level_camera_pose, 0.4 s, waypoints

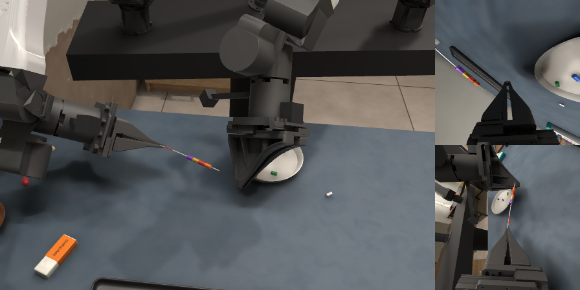R -90 454 467, 85 49 18, -27 71 -65, 0. L 37 476 415, -6 71 -70, 69 53 49, 5. Camera 525, 0 70 72, 100 -1 0
R477614367585549518473571435000 L509619354494571430569553549005

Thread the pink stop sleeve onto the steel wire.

R478613367585549518472571435000 L506614353497562421541573555000
